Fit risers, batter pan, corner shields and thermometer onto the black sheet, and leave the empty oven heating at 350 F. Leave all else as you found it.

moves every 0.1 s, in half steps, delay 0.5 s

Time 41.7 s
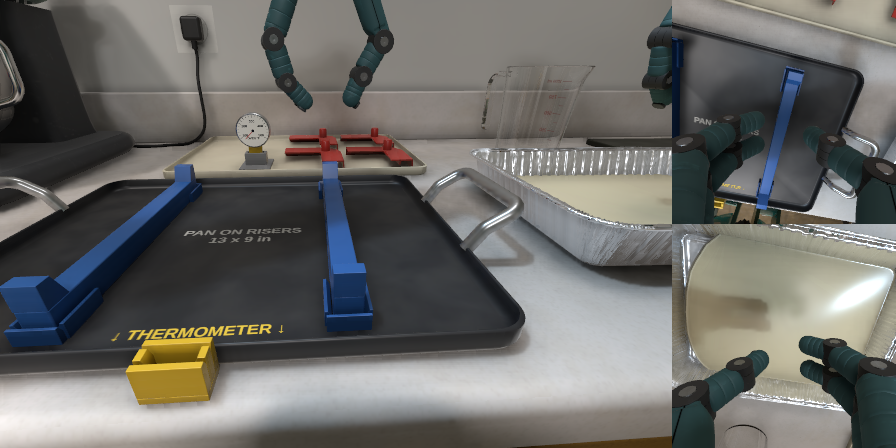C526 R581507324501600500403501474025t500479645i512520646m488521646e616455262 L496507331500600500597500526032t500525645i512476647m488476647e432459287

B506488484
B503495493
L496500499
hold
hold
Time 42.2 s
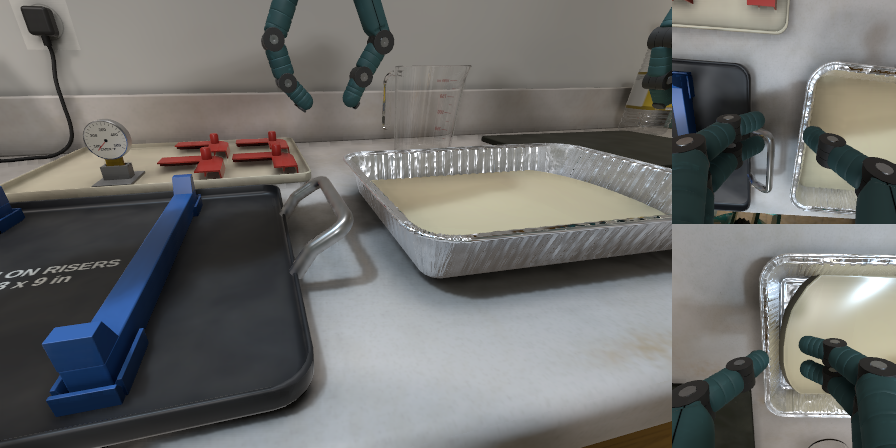C526 R581507324500600500403500474025t500479645i512520646m488521646e617455261 L496507331500600500597500526032t500525645i512476647m488476647e434459288

hold
hold
hold
hold
R502526488500502500500t500496500i500504500m500503500 L504528494500502500500
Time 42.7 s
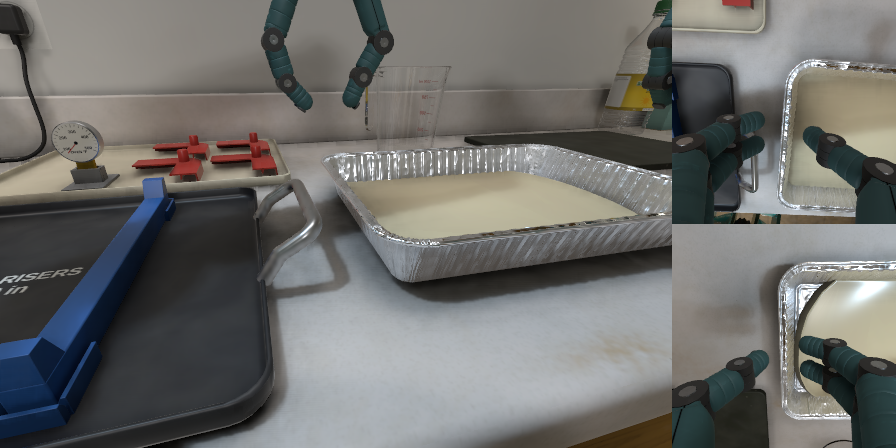C526 R581507324501600500403501474025t500479645i512520646m488521646e620455261 L496507331500600500597500526032t500525645i512476647m488476647e436459290

R506554476500504500500 L508558488500504500500
R506570476500504500500 L508574488500504500500
R502568486500504502500 L506566492500504500500
R500560494 L502558498
R498550498500500500500 L502550500
